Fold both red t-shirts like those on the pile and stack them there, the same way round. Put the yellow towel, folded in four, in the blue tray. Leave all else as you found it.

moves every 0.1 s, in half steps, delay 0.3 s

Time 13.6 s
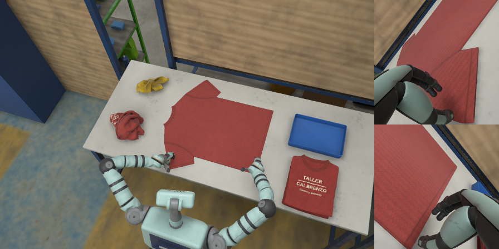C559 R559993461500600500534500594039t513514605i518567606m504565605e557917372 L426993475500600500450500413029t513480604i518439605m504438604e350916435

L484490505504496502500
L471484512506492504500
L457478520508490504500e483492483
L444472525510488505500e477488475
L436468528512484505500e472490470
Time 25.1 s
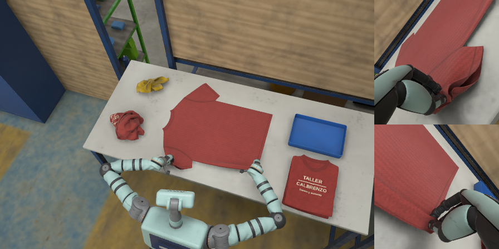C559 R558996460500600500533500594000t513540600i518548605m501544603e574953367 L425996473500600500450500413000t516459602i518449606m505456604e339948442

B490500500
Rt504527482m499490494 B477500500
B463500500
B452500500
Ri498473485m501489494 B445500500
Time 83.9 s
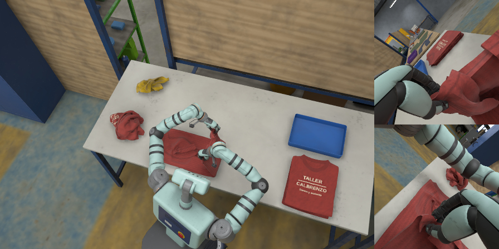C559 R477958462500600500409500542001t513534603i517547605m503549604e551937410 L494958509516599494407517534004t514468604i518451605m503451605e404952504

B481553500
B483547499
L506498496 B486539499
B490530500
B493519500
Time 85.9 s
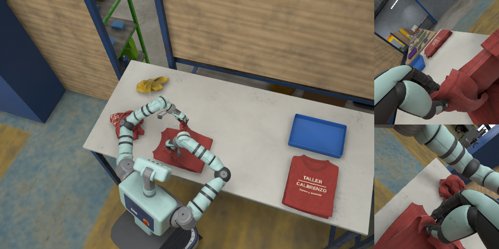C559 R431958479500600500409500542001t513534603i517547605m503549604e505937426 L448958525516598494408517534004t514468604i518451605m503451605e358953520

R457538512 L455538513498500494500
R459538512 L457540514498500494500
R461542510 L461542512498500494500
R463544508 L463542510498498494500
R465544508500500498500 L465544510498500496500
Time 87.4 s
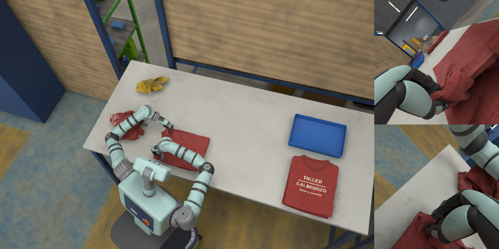C559 R404993488507600497410508542001t513534603i517547605m503549604e483953440 L421993535532594489411534532004t513468604i518451605m503451605e330975508

hold
R500496496
hold
R500502496 L500500498502498504500
R498508498 L500506498503498510500
R498510498 L500508498505498512500
R498510498 L500510498505498514500
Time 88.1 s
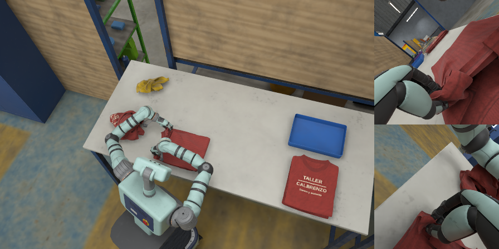C559 R404995488508600496410509542001t513534603i517547605m503549604e482954441 L421995536532594488412534532004t513468604i518451605m503451605e330976508

R498510498 L502510498505496514500
R498510496 L500508500505496514500
R498506496 L498504500505498510500
L500500498
R500498498
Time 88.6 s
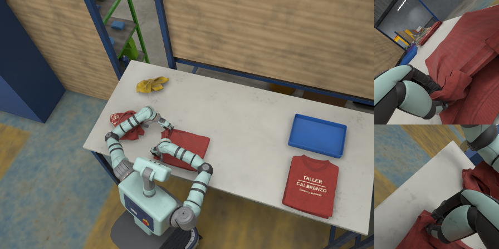C559 R403999488508600496410509542001t513534603i517547605m503549604e482956441 L420999536521597493407522531004t513468604i518451605m503451605e331973509

hold
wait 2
Rt501503499i500499499m500501500 Lt500495498i500503499m500499499
Rt500491501i500508501m500508501 Lt500507500i500494500m500492500
Rt500484502i500515501m500513501 Lt499515501i500487501m500487501
Rt500482502i500515501m500512501 Lt499516501i500486501m500488501
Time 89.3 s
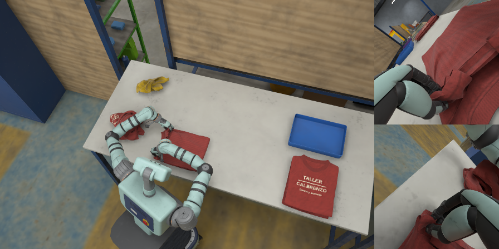C559 R403999488508600497410509542001t513534603i517547605m503549604e482957441 L420999536517598495406517530004t513468604i518451605m503451605e331972510

Rt500488500i500510500 Li500490500
Rt500494500i500504500 Lt500505500i500496500
Lm500499500
hold
Li500501500
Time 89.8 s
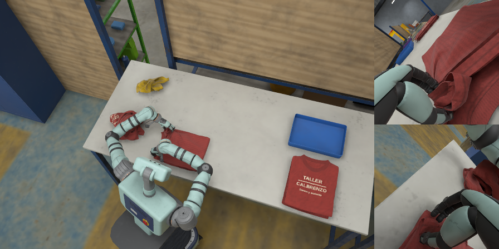C559 R403999488508600496410509542033t513517604i517563605m503562605e482957441 L420999536517598495406517530034t512484605i518437605m503437605e331972510

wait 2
R488496501502502502500 L490494501502496506500t500501500i500499500m500499500
R478490505502504504500t500499500i500501500m500502500 L480490505503494510500t500502500i500497500m500498500
R478478503504508506500t500497500i500503500m500504500 L478478503503494514500t500504500i500496500m500497500
R484464501504512508500t500499500i500501500m500502500 L482464501505494516500t500502500i500498500
R492448500506514508500t500496500i500504500m500504500 L492446502505496516500t500504500i500497500m500497500
R500436498506518506500t500498500i500502500m500501500 L500436498503498514500t500502500
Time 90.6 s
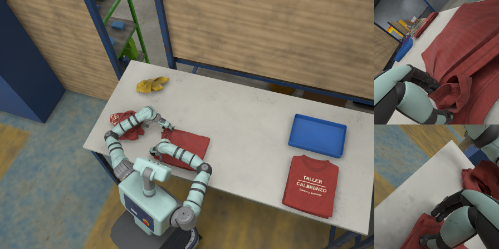C559 R400999489507600497410507543034t512516605i517563606m503563605e480957441 L418999537513599496405513528035t512485604i518437605m503437605e330970510

R510440495502520504500t500496500i500504500m500503500 L508438494502500508500t501503500i500497500m500497500
R523446491500522502500t500498500i500502500m501501500 L515444491
R541452486500522500500t500497500i500503500m501503500 L523452489t500502500i500498500m500498500
R553458483500520500500 L531456486t500502500i500498500
R549468485500516500500m500502500 L531468486
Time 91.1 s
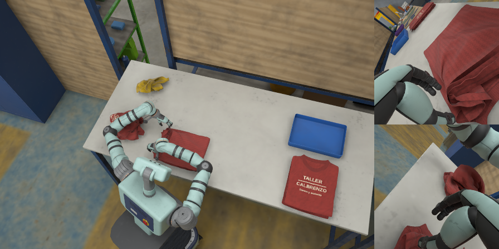C559 R400985489500600500419500558043t512512605i518567606m503567606e483947441 L416985538500600500403500526044t512489604i518432605m503432605e333957513

R537478488500512500500 L525480489
R516488493 L510488493
R504496496
hold
hold
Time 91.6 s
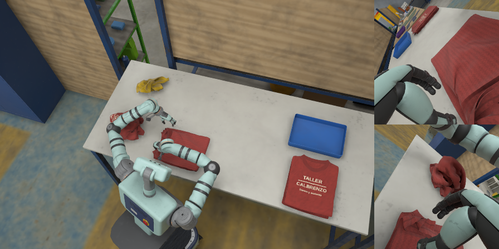C559 R411977486500600500429500570047t512509605i518570606m504570605e492940436 L423977535500600500403500526048t513491604i518430605m503431605e338955516

R500496496
B500501499
B498504491
B496508478
L498496498 B494513465
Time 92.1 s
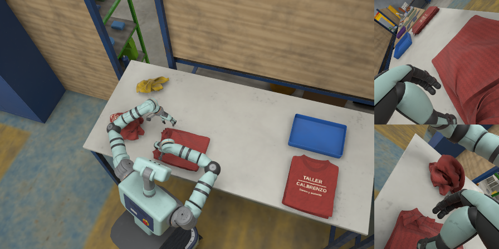C559 R411976486500600500429500570048t512509605i518570606m504570605e493940436 L423976535500600500403500526048t513491604i518430605m503431605e338955516

B492518453
B490523443
B489526436
B488527431
B488528427
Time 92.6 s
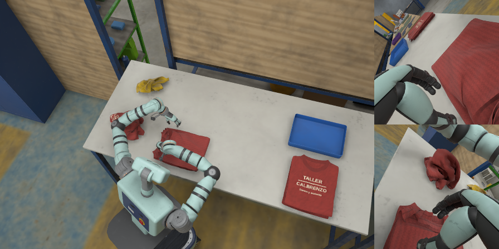C559 R416976485500600500438500579048t512509605i518570606m504570605e490940423 L435976532500600500407500538048t513491604i518430605m503431605e349955525

B488529427
B488528429
B489525435
B491522443
B492519452
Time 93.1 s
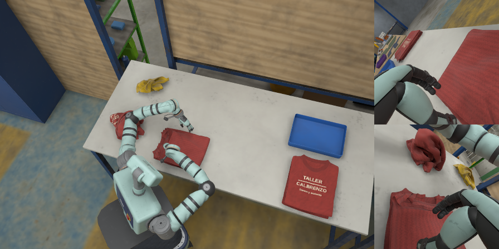C559 R426976482500600500462500592048t512509605i518570606m504570605e480940402 L456976522500600500421500561048t513491604i518430605m503431605e373955538

B493514464
B496509477
B499504490
hold
hold
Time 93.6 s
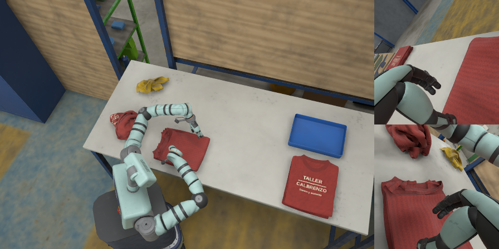C559 R432976478500600500479500598048t512509605i518570606m504570605e473940391 L469977513500600500433500574048t513491604i518430605m503431605e387955542

hold
hold
R506496494500508500500t501499500i500501500m500501500 L500498500500496500500t500501500i500499500m500498500
R519498491500518500500t501497500i500502500m500502500 L506500500500490500500t500502500i500498500m500497500
R531498486500526500500 L510500501502484500500
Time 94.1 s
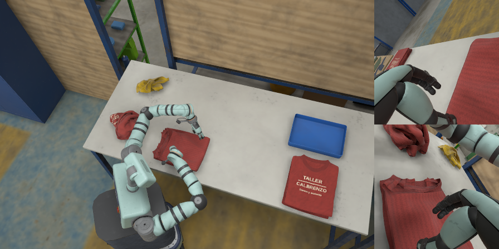C559 R433976478500600500480500598048t512509605i518570606m504570605e472940390 L470976511500600500434500575048t513491604i518430605m503431605e389955543

R537498484500534500500t500497500i500503500m500503500 L512500501502480500500t500502500i500498500
R537498484500536498500 L510502501502480502500t500502500i500498500m501498500
R535496486500536498500t500497500i500503500m500503500 L510502503500480502500t500503500i500498500
R533498486500536500500 L510502503500480500500t500503500i500497500m500497500
R531498486500536500500t500497500i500503500m500503500 L510504501502480500500t500503500
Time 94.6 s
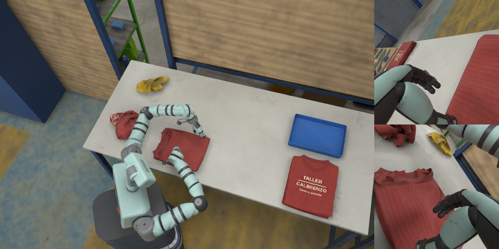C559 R440977475500600500503500600053t513507605i518572606m504572605e473936386 L473977512499600500425499566052t513493605i518428605m503428605e389955543

R531498488500536500500 L508504500502480500500t500503500i500497500m500497500
R529500488500536498500t500497500i500503500m500503500 L508504500502480500500t500503500m500497500
R527498488500536498500 L508504500502480500500i500498500
R525498489500534500500t500497500i500503500m500503500 L506504498500480500500t500503500i500497500m500497500
R521500491500534500500m500502500 L506504496500480500500
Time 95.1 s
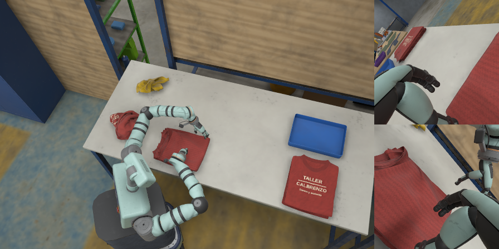C559 R449977473499600500534500594059t513504605i518575606m504576605e474931383 L476979513498600501415498552058t513496605i518425605m503425605e389954543

R517500491500536500500t500498500 L506504496502482500500t500502500
R517502491500536500500 L504506496502490502500
R516502493500536500500 L502506496t500501500m500499500
R516504493498536502500 L504506496
R514506493498536502500t500499500i500501500m500501500 L504508496i500499500
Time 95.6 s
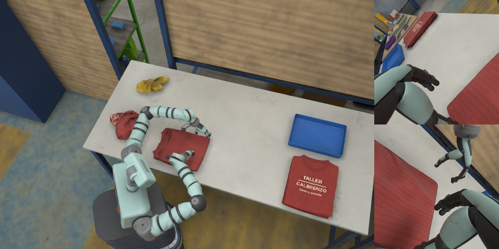C559 R456978470499600500566500575066t513500605i518579606m504579605e471924384 L478982513497600501406497534066t512500605i518422606m503421605e390954543

R512510495500534502500 L502508496502500502500
R512512493500534502500 L502508496t500501500m500499500
R512512493498536502500 L504508496
R510514495498536502500m500501500 L502508496i500499500
R508514494498536502500 L502508496
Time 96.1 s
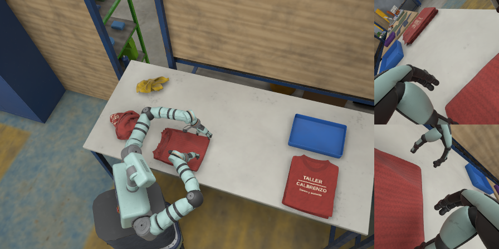C559 R460980469497600500586503551068t513499605i518580606m504579605e468920388 L479984513495600501406495534067t512501605i518421606m503421605e392955542

R508516494500536502500t500499500i500501500 L502508496500500502500m500499500
R506516496500534502500 L502510496
R504516496498532502500 L502510494
R502512496498526500500 L500506496502500500500
R500508498500518500500 L498502496
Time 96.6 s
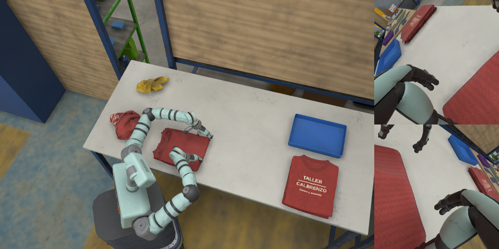C559 R463985468495600500598505518069t513498605i518580606m504580605e463917395 L480988513494600502406494534069t512502604i518420606m503420605e393957542

R500502498500510500500 L498500496
hold
hold
hold
R498512498e510520501 L500508498
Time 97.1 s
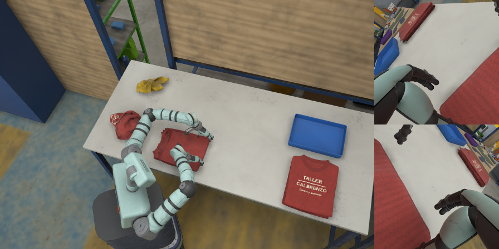C559 R464989468493600500600507497070t513498605i518581606m504580605e459917400 L481990512494600502406493534070t512502604i518420606m503419605e394958541

R498526498 L500520498
R500536496 L500532498
R500540496 L500536496
R498536498 L500530496
R498528498502500500500 L498524498
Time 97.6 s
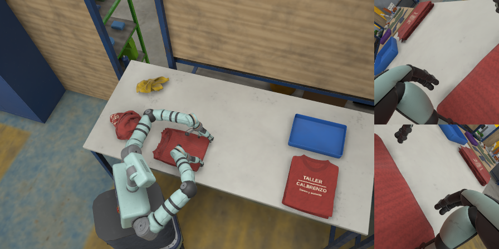C559 R465994468493600500600507497070t513498605i518581606m504580605e461921401 L481995512494600502406493534070t512502604i518420606m503419605e393961541

R498520498 L498520498
R498516498 L498518498
R498514496 L498512498
R498510498 L500508498
R498504498 L500504498
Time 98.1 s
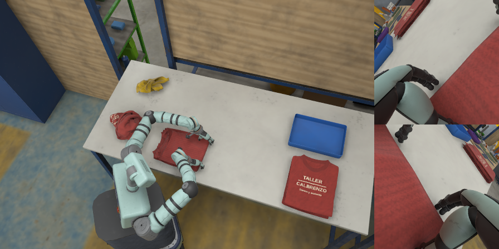C559 R465999468493600500600507497070t513498605i518581606m504580605e461926402 L481999512494600502406493534070t512502604i518420606m503419605e393964541

Rt500501500 L498500498
hold
R500500498 Lt501500500
L498498498500500500500
Rm500501500
hold
Rt500501500
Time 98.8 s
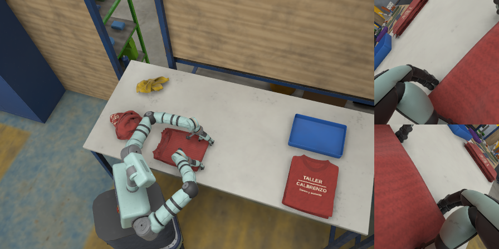C559 R465999468493600500600507497070t513497604i518581606m503580605e462928403 L481999512493600502406493534070t512502604i518420606m503419605e393966541

R498498498i500501500m500499500 Lt501498501
R496498498t500506501i500498500m500498500 L496498500t500492501i499504501m500502500
R494498498t500511501i500494501m500496500 Lt500495500i499504500m500505500
R494498498t501517501i500490501m500494500 L494498500t500497500
R494498498t501513500 L494498500t500497500m500505500
R494498498t501513500i500492500m500495500 L494498500t500496500i500503500m500504500
Rt500512498i500493499m500495499 Lm500505500
R496500500t500512498i500492498m500493499 L494498500t500496500i500503500
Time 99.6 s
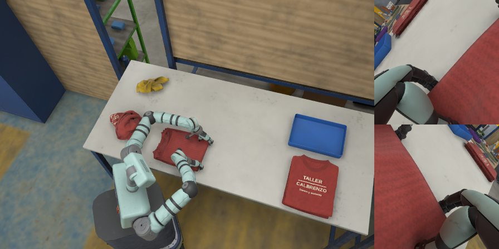C559 R464999468493600500600507497056t513507605i518575606m503576605e461927403 L480999513493600502406493534062t512499605i517424606m503424605e392965541

R494500500t500513497i500491498m500492499 Lt500496500i500503500m500505500
R494498498t501511498i500491499m500490500 L494500500t500496500
R496498498t501509498i500492499m500492500 L494500500t500496500i500503500m500505500
R496498498t500504500i500496500m500494500 L494498498t500496500i500503500m500504500
R494498498t500501500 L494500500t500496500i500508500m500505500
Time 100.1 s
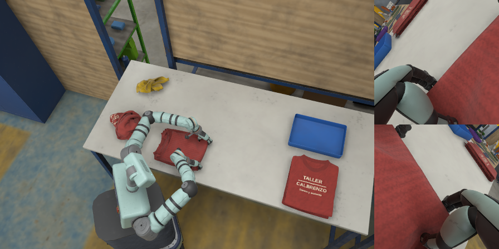C559 R462999468493600501600507497032t513520604i518564605m503567604e461927403 L479999513493600502406493534053t512495605i517427606m503430606e391965541

R494498498t500497501i500501500m500500501 L494500500t501495500i500504500m500504500
R494498500t499493502i500501501 L494498500t501491500i500504500m500505500
R494498500t499492502 L494500500t500495500i500505500m500504500
R494498498t499497501i500501500 L494500500t500491500m500506500
R492500498t500507499i500495499m500497499 L494500500t500495500i500506500
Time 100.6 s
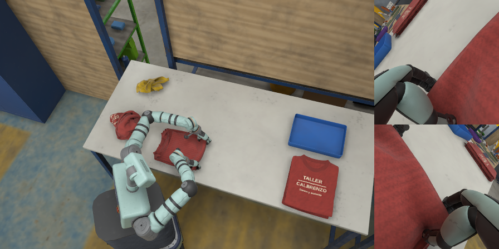C559 R461999468493600500600507497025t513523604i518561605m504560605e460927404 L478999513493600502406493534042t512490605i517434606m504436606e390964542

Rt501514497i500491498m500495499 Lt500495500i500505500
Rt501517495i499489497m500494498 L498500498t500495500
Ri499491498m500495499 Lt500495500
Rt501506498i500495499 Lt500494500
Rt500500501i500498501m500500501 Lt501494499i500505499m500503499
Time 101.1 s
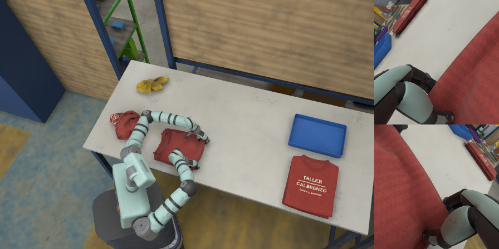C559 R460999468493600501600507497015t513528603i518556604m504557604e460927404 L477999514493600502406493534032t512486605i517441606m504442606e389964542

Rt500498501i500499500 Lt501488498i500510498m500505499
Rt501504499i500495499m500498500 Lt502482496i500513497m500507498
Rt501509498i500491498m500495499 Lt501482496i500511497m500506498
Lt501484496i500509497m500506498
Rt501509497 Lt501487496i500507498
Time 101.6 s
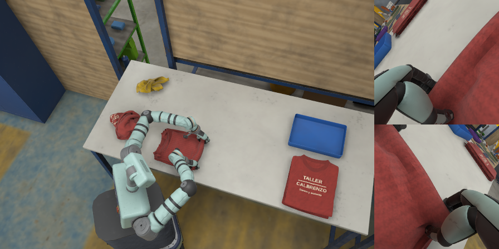C559 R460999468493600500600507497011t513531602i517555605m503555605e460927404 L477999514493600502406493534024t513482605i517446605m504444605e389964542

Rt501509497i499492498m500496499
Rt501510497i499491497 Lt501487497m500503500
Rt501509497 Li499507498m500504500
Rm500496499
Rt501510496i500491497e506514498 Lt501486496i499508498m500504499
Re523546489 Lt501485496m500504499
Re531574486 Li500509497m500504499
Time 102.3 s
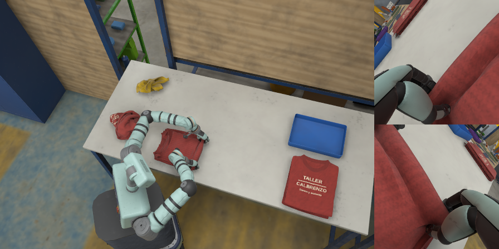C559 R460999468493600501600507497006t513533603i517552605m503552604e460927404 L477999514494600502406493534011t513475604i517452604m504451604e389964542

Re529586484 Lm500505499
R498500498500500500500e521590485 Lt501484495i500509497
R498496498m500496498e513580491 L498500498i500509497
R498488498500500498500 L496490498498500498500
R496476500500500494500 L494478500498500496500m500505498
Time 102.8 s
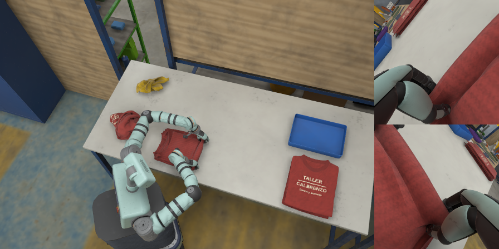C559 R460999468493600500600507497005t513534603i518552605m503551605e465939401 L477999514494600502406493534010t513475604i517453604m503452604e389964542

R490462499500500492500 L492462502498500492500t501484495i499510496
R488454499501500490500 L488452499497500490500
R486450499501500488500e483450515 L486450499497500490500
R486452501499498488500e481448513 L486454501497500490500
R486454503499498490500 L484454503497500490500
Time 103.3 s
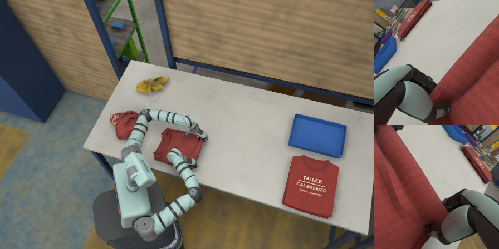C559 R459999469497600500600503497004t513534602i518551604m503551604e466944401 L476998514498600501406498534009t514474604i517453605m503453604e387962543

R484454503501498490500 L482454505497500490500
R482454501501496488500 L480454505497500490500
R480456501499498488500 L480458503497500490500
R484466501498498492500 L482466501496500492500
R488478501500498494500 L488476501496500496500
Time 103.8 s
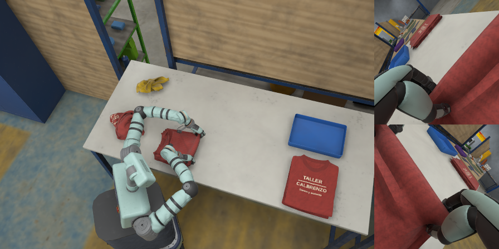C559 R456986470508600500600492499004t513534602i518551604m503551604e461930404 L472986515508600498406508534009t513474604i517453605m503453604e379955545

R494488500 L494488500
hold
hold
hold
hold
